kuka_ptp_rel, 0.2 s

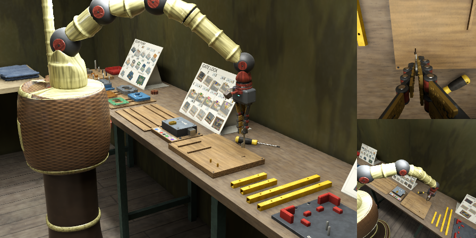R joints 29 52 16 60 4 49 -48, 707 -354 140, 5 3 -100, -29 96 1, 4. Torso joints 410. Base. Camera -19 -1983 801, 25 91 -33, 96 -27 -1

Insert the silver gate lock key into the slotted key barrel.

PTP_REL {A1 -0.96, A2 -4.43, A3 1.44, A4 4.19, A5 0.01, A6 -1.24, A7 0.89}
GRIP(0.1)
